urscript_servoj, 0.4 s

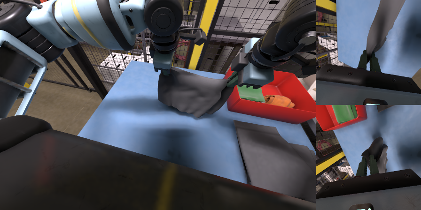R joints 138 40 -95 115 -93 85 -16, 510 -157 258, 38 0 -93, -93 -1 -38, 10. L joints 127 25 -82 107 81 -95 -10, 516 69 258, 38 -1 -93, -93 0 -38, 9. Torso joints 407. Base. Head 14 54. Camera 184 18 502, 56 14 -81, 25 -97 0
servoj([2.4026, 0.7051, -1.6561, 2.0047, -1.6251, 1.4836, -0.2785]) # right
rq_move(232) # right
servoj([2.2137, 0.4432, -1.4385, 1.8633, 1.4060, -1.6528, -0.1705]) # left
rq_move(233) # left
set_torso([0.407])
set_base([0.000, 0.000, 0.0000])
set_head([0.2511, 0.9510])

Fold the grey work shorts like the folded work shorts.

servoj([2.4327, 0.6636, -1.6516, 1.8724, -1.5806, 1.4947, -0.3731]) # right
rq_move(243) # right
servoj([2.2509, 0.4138, -1.4305, 1.7336, 1.4350, -1.6557, -0.2668]) # left
rq_move(242) # left
set_torso([0.409])
